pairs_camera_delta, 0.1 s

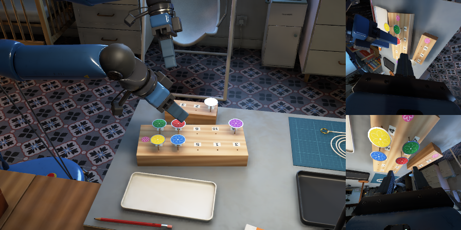R 7 -13 889, 55 44 71, -51 -49 70, 50. L -6 -139 939, 18 98 5, 19 -9 98, 0. Camera 664, -2 -78 -62

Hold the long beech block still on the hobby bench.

R: position x=+5 y=-2 z=+1 rotation rx=+1.9 ry=+0.9 rz=+2.0 | L: position x=+15 y=+11 z=-19 rotation rx=+0.2 ry=+16.6 rz=+0.0 grip=+1
